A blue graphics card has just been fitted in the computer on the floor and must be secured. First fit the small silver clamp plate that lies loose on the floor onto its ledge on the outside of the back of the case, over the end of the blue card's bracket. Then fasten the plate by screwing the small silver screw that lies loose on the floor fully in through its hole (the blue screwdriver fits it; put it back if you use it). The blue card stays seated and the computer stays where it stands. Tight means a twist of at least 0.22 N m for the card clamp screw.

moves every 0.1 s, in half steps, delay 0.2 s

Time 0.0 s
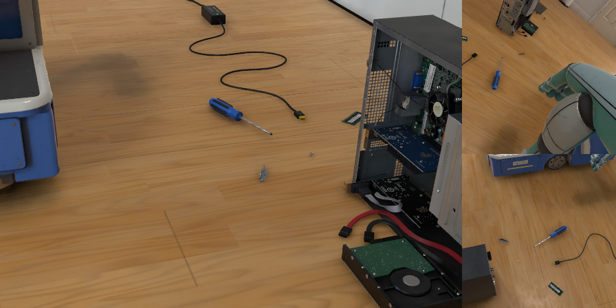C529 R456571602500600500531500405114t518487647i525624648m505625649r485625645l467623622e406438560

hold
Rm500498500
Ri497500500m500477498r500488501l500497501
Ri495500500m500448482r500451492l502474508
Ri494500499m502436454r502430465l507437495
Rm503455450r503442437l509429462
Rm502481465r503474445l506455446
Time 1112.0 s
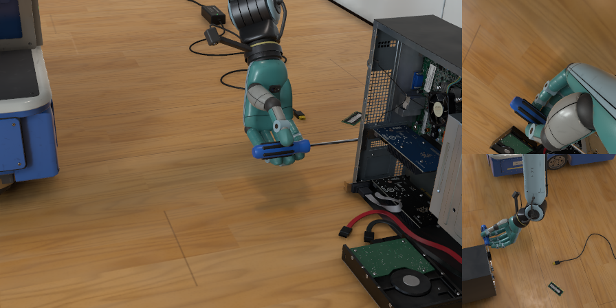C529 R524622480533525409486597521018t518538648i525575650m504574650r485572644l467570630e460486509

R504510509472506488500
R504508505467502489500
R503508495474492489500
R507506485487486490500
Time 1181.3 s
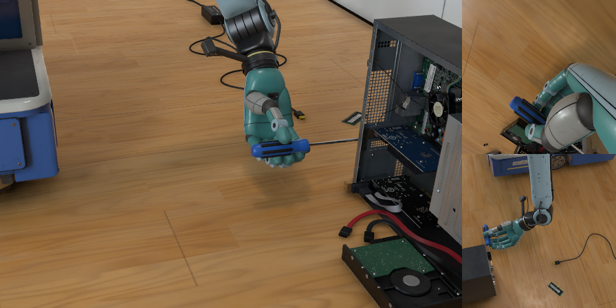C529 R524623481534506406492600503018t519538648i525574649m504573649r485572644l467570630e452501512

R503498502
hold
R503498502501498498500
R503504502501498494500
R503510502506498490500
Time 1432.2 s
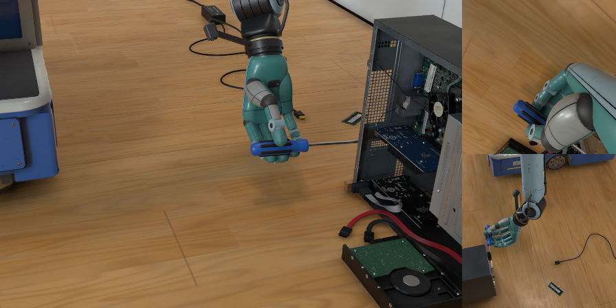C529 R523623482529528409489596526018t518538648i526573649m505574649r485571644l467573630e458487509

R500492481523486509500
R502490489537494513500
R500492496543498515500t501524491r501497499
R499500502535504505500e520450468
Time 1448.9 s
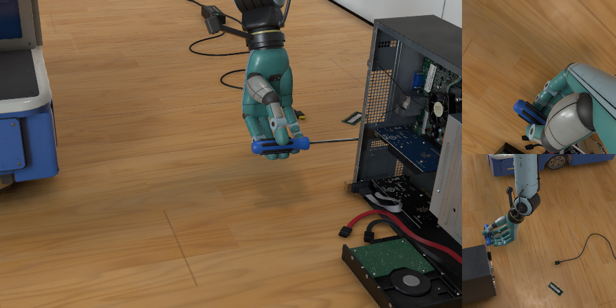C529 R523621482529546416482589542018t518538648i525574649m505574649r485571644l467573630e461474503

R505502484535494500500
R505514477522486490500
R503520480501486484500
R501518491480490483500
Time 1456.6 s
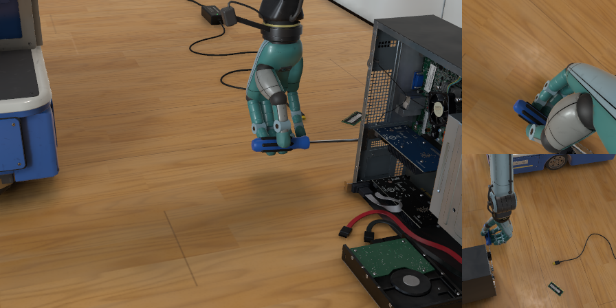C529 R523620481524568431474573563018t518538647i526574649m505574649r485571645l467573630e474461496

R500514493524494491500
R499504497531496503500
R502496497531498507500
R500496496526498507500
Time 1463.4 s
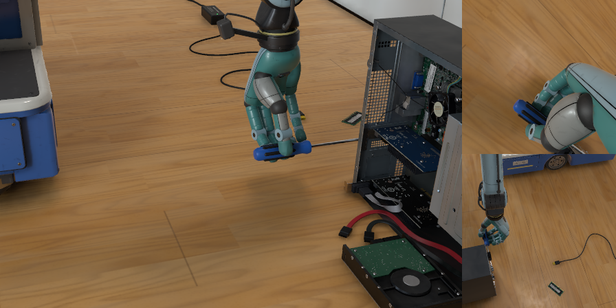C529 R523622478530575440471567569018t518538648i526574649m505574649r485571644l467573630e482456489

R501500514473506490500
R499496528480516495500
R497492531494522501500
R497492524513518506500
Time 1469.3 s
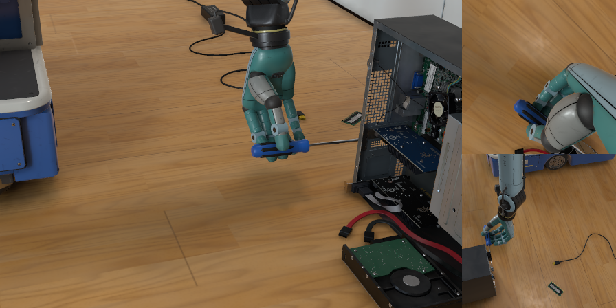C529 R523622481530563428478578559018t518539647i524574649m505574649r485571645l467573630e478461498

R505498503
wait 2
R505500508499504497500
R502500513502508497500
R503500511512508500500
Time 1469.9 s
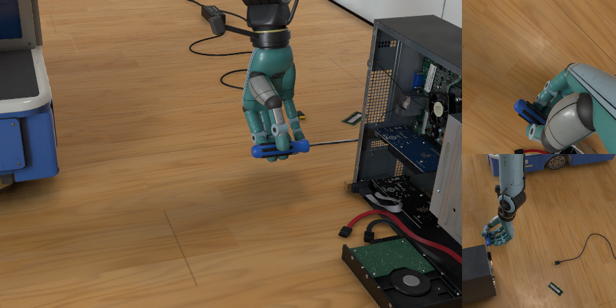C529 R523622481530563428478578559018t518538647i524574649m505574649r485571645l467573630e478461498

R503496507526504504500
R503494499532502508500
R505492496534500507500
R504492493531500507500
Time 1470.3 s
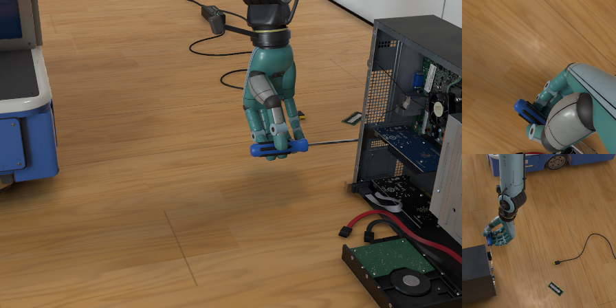C529 R522623482527568431480574565018t518539647i524574649m505574649r485571645l467573630e480459496

R507492488526496507500
R510488476516486508500
R511488471505480508500
R509490477491482504500
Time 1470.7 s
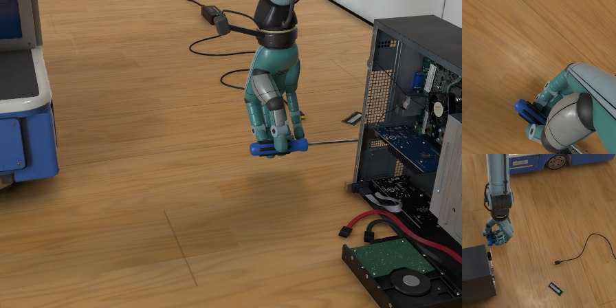C529 R522622482524578443476562575018t518538647i524574649m505574649r485571645l467573630e482456488

R506496490479488496500
R503500499472494492500
R501502506467498489500t501524491r500496498
R502504508466500486500
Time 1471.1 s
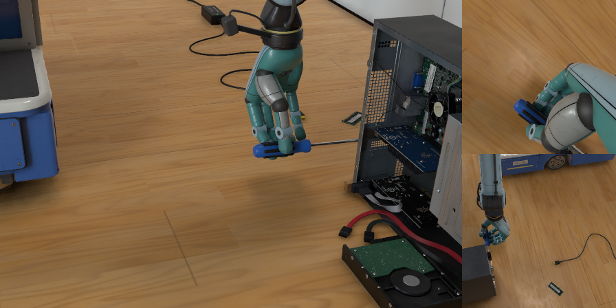C529 R523621478528576442469564570018t518538647i524574649m505574649r485571645l467573630e482456489

R500506519473510486500
R498510529486518484500
R499508528505520491500
R501502517522514499500
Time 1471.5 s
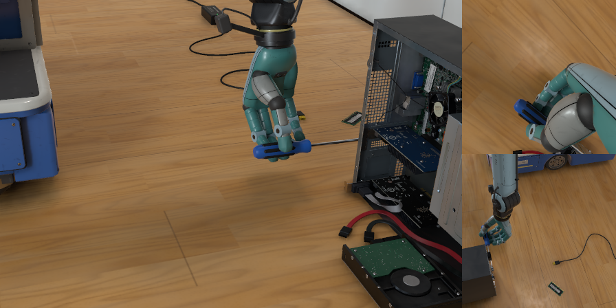C529 R523622479531565430474576559018t518538647i524574649m505574649r485570645l467573630e479460497

R501496506530506504500
R503494499532502506500
R505494496530500504500
R506492494526498507500
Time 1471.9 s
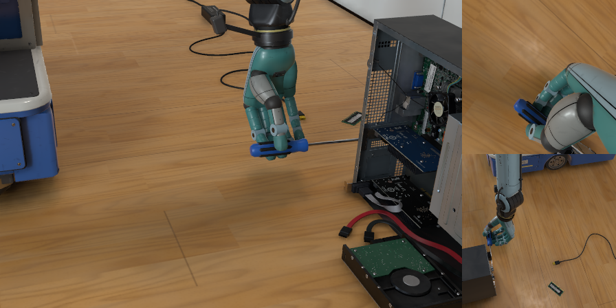C529 R522623482526571434479571567018t518539647i524574649m505574649r485570645l467573630e481458494

R508484491519496512500
R508478491505494515500
R507482493489494510500
R506490499474496500500
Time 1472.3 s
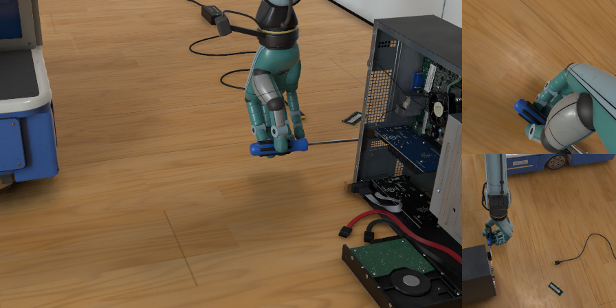C529 R522622482523579444475561575018t518539647i524574649m505574649r485570645l467573630e482456488

R502498504464498494500t499523492m501494498r500497499
R503502507458498488500
R502508504466496483500
R504514498479494480500
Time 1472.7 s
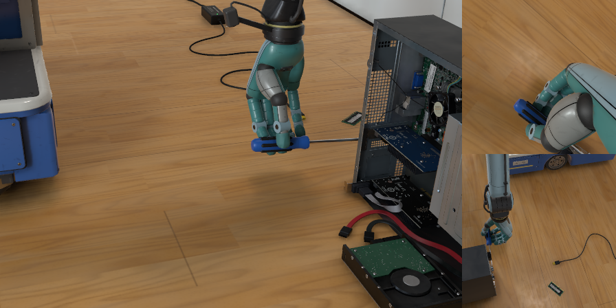C529 R523620481523572435472569567018t518538647i524574649m505574649r485570645l467573630e481458495

R504512498
R503508499499496490500
R503502502
hold
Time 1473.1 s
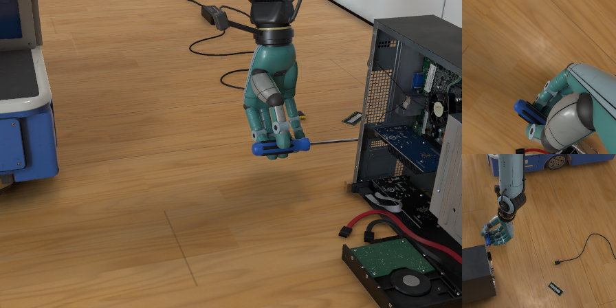C529 R523622480529562428477578558018t518538648i524574649m506574649r484571645l467573630e480460499

hold
hold
R502500508502506497500
R501504514503510495500
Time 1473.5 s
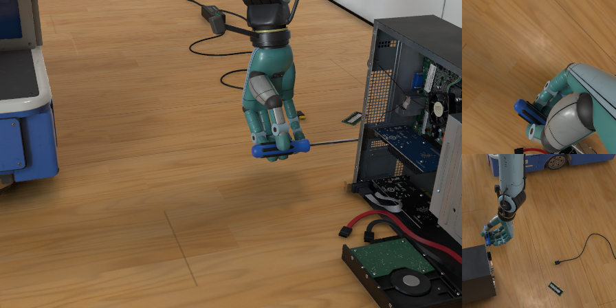C529 R523622480531562428477578558018t518538648i524574649m506574649r484571645l467573630e480460499

R500502512513510498500
R501498506526506504500
R503494499531502507500
R505494496532500506500
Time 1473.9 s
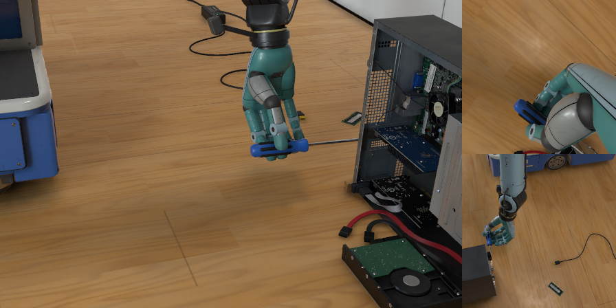C529 R522623482528566430480575563018t518538648i524574649m506574649r484571645l467573630e480460498

R503494495529500506500
R504494493527498505500
R508490484518490509500
R511484474509482512500
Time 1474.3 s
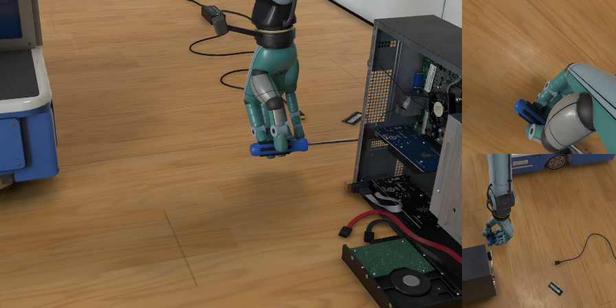C529 R522622482525577441478564574018t518538648i524574649m506574649r484571645l467573630e482456491

R510486476495482509500
R507492485483488501500
R502498497474494493500
R501502503469496490500
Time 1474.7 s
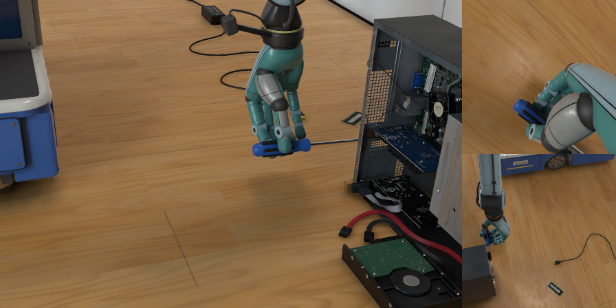C529 R523621479526579445469561573018t518538648i524574649m506574649r484571645l467573630e483455487

R500504507465498488500
R501506514469504486500
R499512525480514483500
R497514528497518486500
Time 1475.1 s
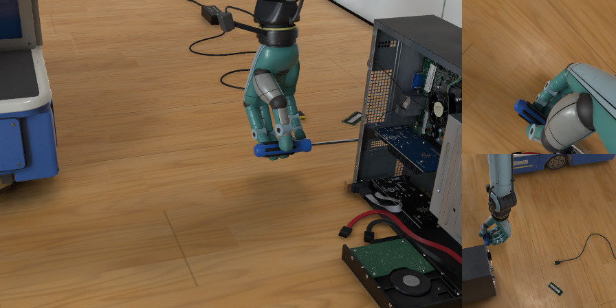C529 R523621479530567432471574560018t518538648i524574649m506574649r484571645l467573630e481458495

R497508520516514493500
R501500510528508501500
R502496501532502506500
R504494498529500506500
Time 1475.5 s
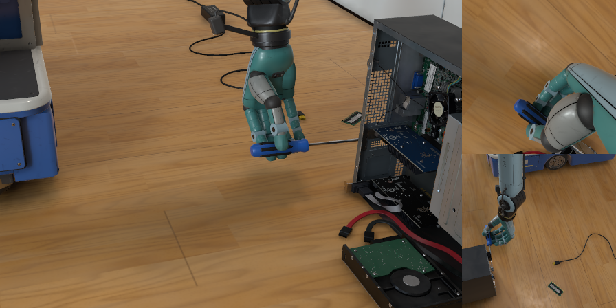C529 R522623482528566430480575562018t518538648i524574649m506574649r484571645l467573630e480460498

R503496495527500505500
R506492490524498507500
R510486480515488509500
R511484474504482512500
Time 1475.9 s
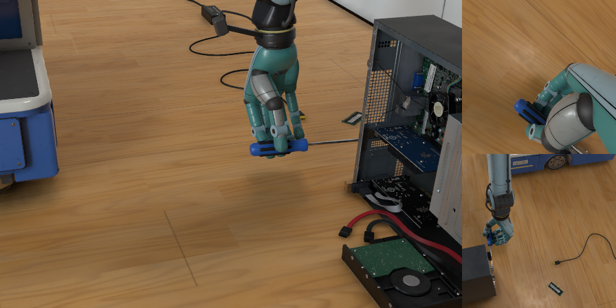C529 R522622482525576441478564573018t518538648i524574649m506574649r484571645l467573630e482457492

R508488479491482506500
R505494489479488499500
R503498499472494492500
R501502506467498489500
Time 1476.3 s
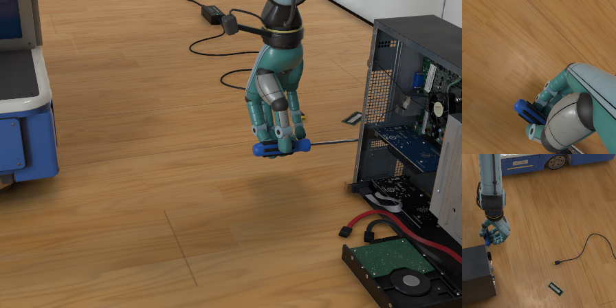C529 R523621479526578443468563571018t518538648i524574649m506574649r484571645l467573630e483456488

R500504507466500486500
R499508516474508484500
R498514527484518483500
R498512527503518488500
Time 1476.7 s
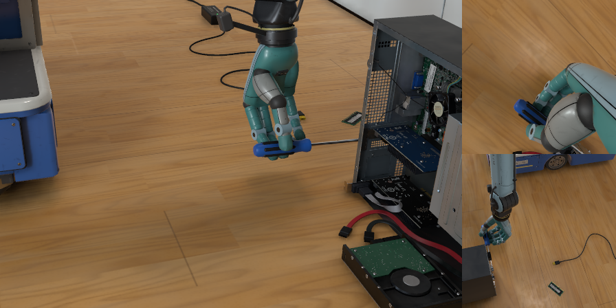C529 R523621479531566431472575560018t518538648i524574649m506574649r484571645l467573630e481458496

R498506518518512497500
R501498506528506503500
R503494499531502507500
R503494495529500506500
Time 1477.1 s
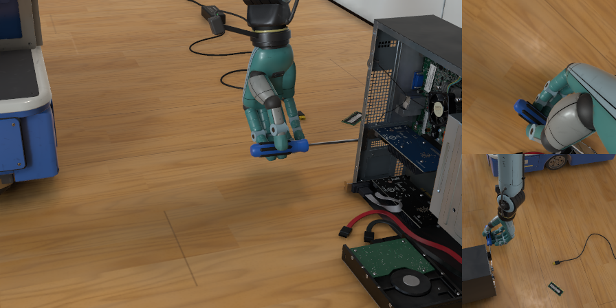C529 R522623482527568432480573565018t518538648i524574649m506574649r484571645l467573630e481459497

R503496495527498505500
R506490494522498506500
R507482493513496513500
R506478494499496513500
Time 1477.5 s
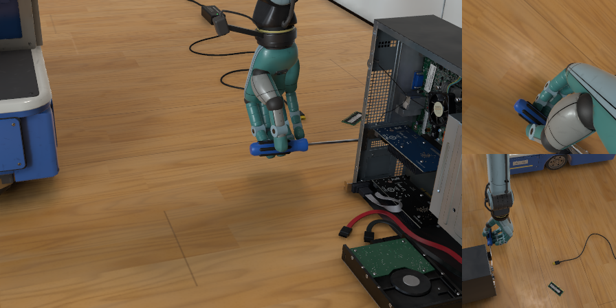C529 R522622482525578442477563574018t518538648i524574649m506574649r484571645l467573630e483456490

R505484496483496508500
R503494502469498500500
R501502506462498493500
R501506506461498488500
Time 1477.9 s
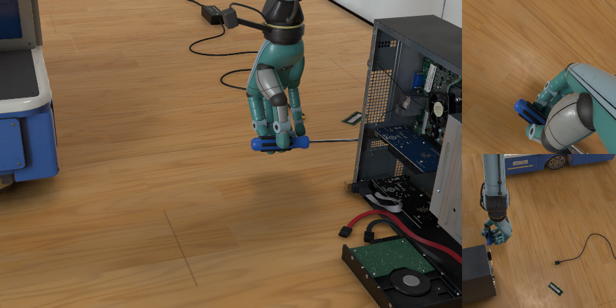C529 R523620481522576439472564571018t518538648i524574649m506574649r484571645l467573630e483456491

R503510499470496484500
R502514497483494482500
R503510495494494487500
R503506499
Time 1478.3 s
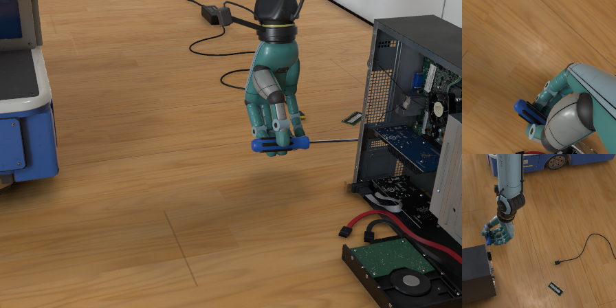C529 R523621480527563428476577559018t518538648i524574649m506574649r484571645l467573630e481459498

hold
hold
hold
hold
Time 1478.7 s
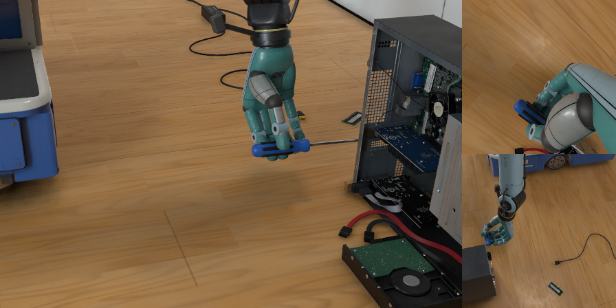C529 R523622480530562428478578558018t518538648i524574649m506574649r484571645l467573630e480460499

R505492496498496503500
R506488490500492507500
R505486489510492511500
R505488489522494514500
R505490491531498514500
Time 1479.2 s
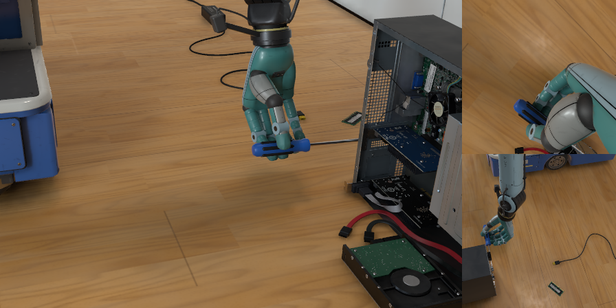C529 R523621480531563428475578557018t518538648i524574649m506574649r484571645l467573630e481459498

R504492493535500512500
R504494493538502511500
R504494493539502512500
R505496491541502514500
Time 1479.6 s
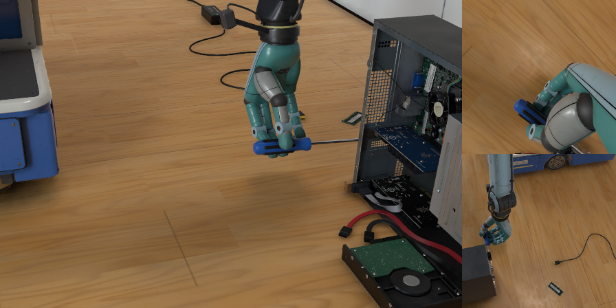C529 R523620479527574439468567567018t518538648i524574649m506574649r484571645l467573630e483455490

R505496491545502514500
R504500498543504510500
R500510512534512498500
R495520520517516487500
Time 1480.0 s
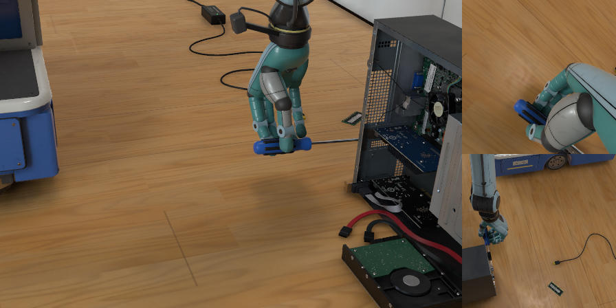C529 R523620478520587455465549580018t518538648i524574649m506574649r484571645l467573630e484455479

R493518519492514483500
R496512514474508484500i500485495m499494497r501496499
R499506509470504488500
R499504506471502489500
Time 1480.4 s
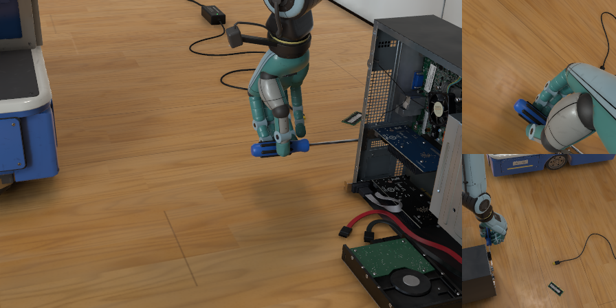C529 R523622481520590462472543586018t518538648i524574649m506574649r484571645l467573630e483456477

R500502504475500491500
R503496502477496495500
R505484491482488506500
R508478484493484512500
